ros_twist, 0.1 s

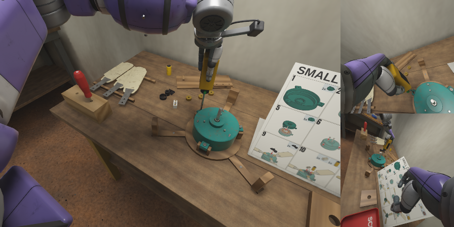R 462 -332 321, 0 0 -100, 61 79 0, 16, tips 17 25 106, 17 69 108, 6 44 74, -10 40 66. L 582 172 219, 1 -3 -100, -94 -35 0, 36, tips 16 -20 125, 21 -71 126, 4 -71 125, -12 -66 122. Base. Head 32 47. Camera 160 43 491, 58 36 -73, 53 -85 0

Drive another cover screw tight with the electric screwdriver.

right_twist: {linear: {x: 0.000, y: 0.000, z: 0.000}, angular: {x: 0.00, y: 0.00, z: 0.00}}
right_gripper: {position: 0.016}
right_thumb: {thumb_x: 0.000, thumb_y: 0.000, thumb_z: 0.000}
right_index: {index_x: 0.000, index_y: 0.000, index_z: 0.000}
right_middle: {middle_x: 0.000, middle_y: 0.000, middle_z: 0.000}
right_ring: {ring_x: 0.000, ring_y: 0.000, ring_z: 0.000}
left_twist: {linear: {x: 0.000, y: 0.000, z: 0.000}, angular: {x: 0.02, y: -0.01, z: -1.87}}
left_gripper: {position: 0.021}
left_thumb: {thumb_x: 0.000, thumb_y: 0.000, thumb_z: 0.000}
left_index: {index_x: 0.000, index_y: 0.000, index_z: 0.000}
left_middle: {middle_x: 0.000, middle_y: 0.000, middle_z: 0.000}
left_ring: {ring_x: 0.000, ring_y: 0.000, ring_z: 0.000}
cmd_vel: {linear: {x: 0.000, y: 0.000}, angular: {z: 0.00}}
head: {pan: 0.00, tilt: 0.00}
